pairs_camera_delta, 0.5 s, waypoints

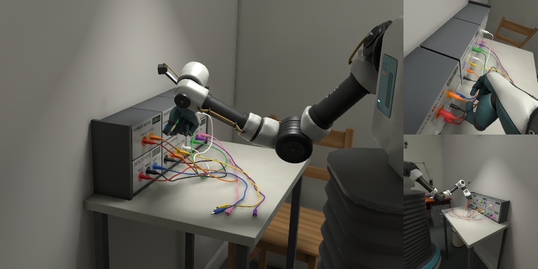R -97 7 1500, -51 84 19, 35 0 94, 6, tips 17 32 106, 18 62 108, 7 44 74, -10 41 65, -21 39 59. Base. Camera 621, 2 -95 -30

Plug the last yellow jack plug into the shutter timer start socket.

position x=+84 y=+61 z=-57 rotation rx=+2.1 ry=-32.0 rz=-9.2 thumb thumb_x=+0 thumb_y=+0 thumb_z=+0 index index_x=+0 index_y=+0 index_z=+0 middle middle_x=+0 middle_y=+0 middle_z=+0 ring ring_x=+0 ring_y=+0 ring_z=+0 little little_x=+0 little_y=+0 little_z=+0
